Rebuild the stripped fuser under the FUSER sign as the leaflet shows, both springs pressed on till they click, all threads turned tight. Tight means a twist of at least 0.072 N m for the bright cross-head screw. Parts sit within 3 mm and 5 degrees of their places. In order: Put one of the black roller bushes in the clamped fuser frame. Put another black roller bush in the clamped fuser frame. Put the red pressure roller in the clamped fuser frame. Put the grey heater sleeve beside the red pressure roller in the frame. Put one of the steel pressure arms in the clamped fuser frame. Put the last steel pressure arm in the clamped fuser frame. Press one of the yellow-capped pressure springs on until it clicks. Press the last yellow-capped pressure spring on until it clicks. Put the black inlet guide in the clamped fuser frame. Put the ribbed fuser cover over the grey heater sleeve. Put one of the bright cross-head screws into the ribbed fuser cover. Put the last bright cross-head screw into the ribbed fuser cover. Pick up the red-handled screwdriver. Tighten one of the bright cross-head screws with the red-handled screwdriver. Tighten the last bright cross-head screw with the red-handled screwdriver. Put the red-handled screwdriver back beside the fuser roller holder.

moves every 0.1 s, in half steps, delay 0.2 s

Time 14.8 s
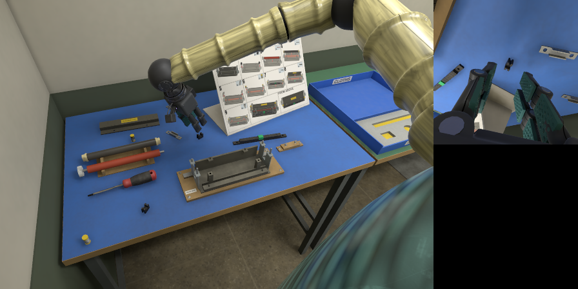C544 R485644428530591529425504566040e577543410

R518516514506508499500e510516500
R512510511504506499500e504516501
R507504506
hold
R500502498
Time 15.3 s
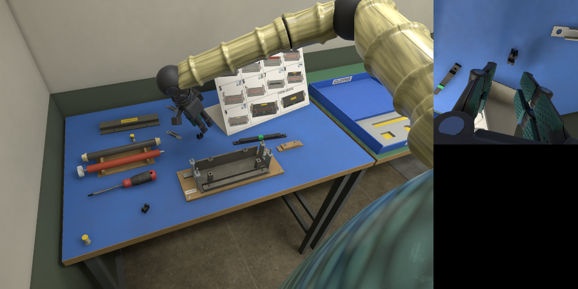C544 R490649433534589531432500573040e580548410

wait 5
R498498498
hold
hold
hold
R500498500502502500490
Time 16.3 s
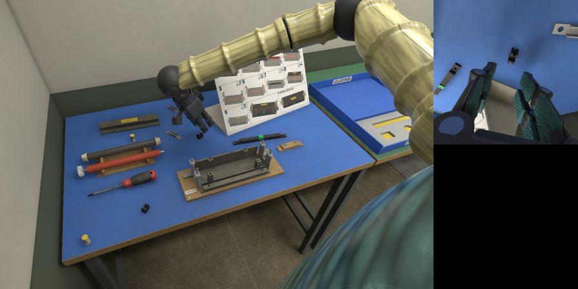C544 R490649433534589532432500573040e580548410

hold
R500500498500500498500
R500500498
hold
hold
R496508499
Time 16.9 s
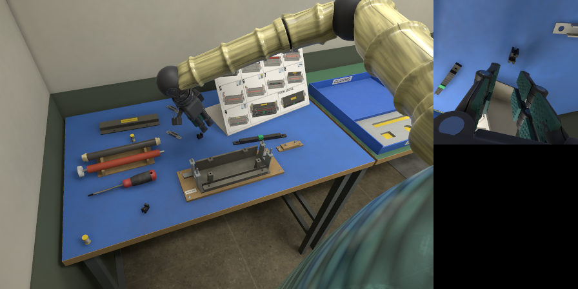C544 R491649433535588532432500574030e580548410

R491518496
R491526496500502500500
R494528499
R498526500e494520501
R498520500
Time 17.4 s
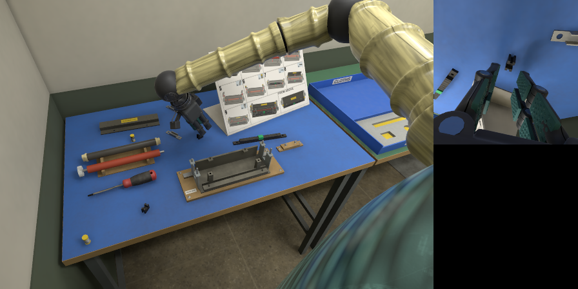C544 R489654433535588531433500574030e577550410

R498512498
hold
hold
R500498500500500500479
hold
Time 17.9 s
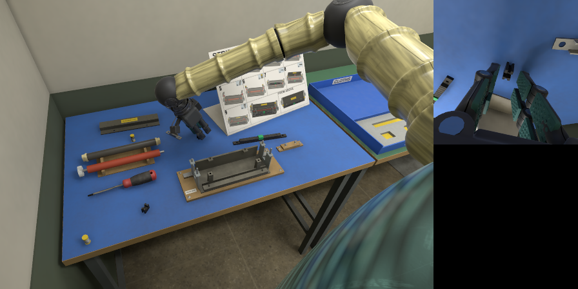C544 R489658433535588532433500574030e576553410

hold
hold
hold
R500500498500500500496
hold
hold
